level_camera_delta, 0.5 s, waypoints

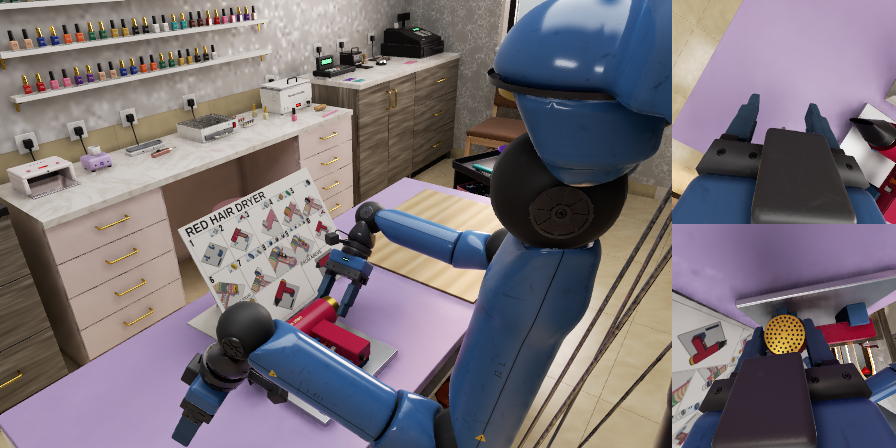R -36 670 898, -44 71 -55, 78 0 -62, 55. L -241 610 545, -48 87 15, 29 0 96, 67. Base. Camera 730, -2 46 89, 100 4 0

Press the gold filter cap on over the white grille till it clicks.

R500501499500501500512 L500499501500500500500 B500499499
